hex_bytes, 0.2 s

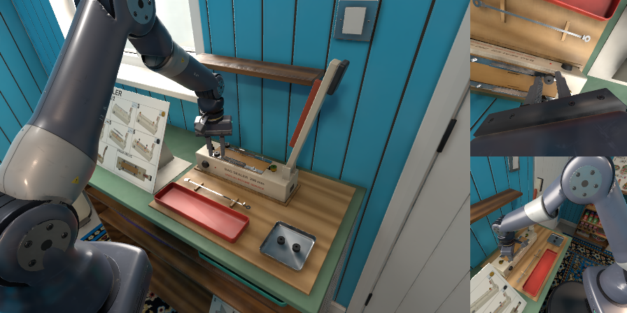R -88 497 714, 0 100 0, -100 0 3, 28. Base. Camera 600, -3 59 81, 100 6 0

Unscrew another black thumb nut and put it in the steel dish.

7F38008077FE8045CAE63800800800
